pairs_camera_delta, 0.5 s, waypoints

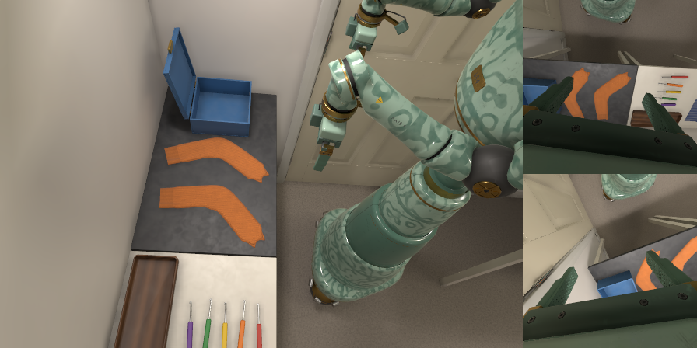R 261 -331 919, -9 49 87, -19 84 -50, 110. L 141 -68 751, -9 49 87, -19 84 -50, 110. Base. Camera 1007, 8 -49 -87

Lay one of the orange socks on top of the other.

R: position x=-1 y=+0 z=+0 rotation rx=+0.0 ry=+0.1 rz=+0.0 | L: position x=-1 y=+0 z=+1 rotation rx=+0.0 ry=+0.1 rz=+0.0 | base forward=+33 left=-2 turn_left=+3.3
